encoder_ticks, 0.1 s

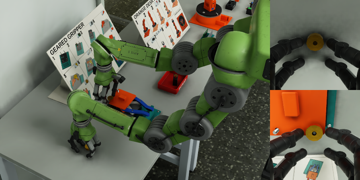R joints -21 41 9 51 135 126 66, 615 3 936, 0 0 -100, 0 100 0, 31, tips 18 -24 146, 18 24 146, -18 22 146, -18 -21 146. L joints 4 23 8 70 135 126 130, 573 234 866, 0 0 -100, -100 2 0, 33, tips 18 24 146, 18 -25 146, -18 -24 147, -18 25 146. Torso joints 788. Base. Camera -109 1068 2130, 36 -65 -67, -88 -48 0
1813,2516,2148,2630,3589,3482,2801,31,18,-24,146,18,24,146,-18,22,146,-18,-21,146,2097,2313,2137,2848,3590,3486,3528,33,18,24,146,18,-25,146,-18,-24,147,-18,25,146,788,0,0,2048

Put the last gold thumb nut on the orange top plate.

1813,2516,2148,2630,3589,3482,2801,31,18,-24,146,18,23,146,-18,23,147,-18,-23,147,2097,2313,2137,2849,3589,3486,3527,26,18,21,146,18,-21,146,-18,-20,147,-18,21,146,788,0,0,2048
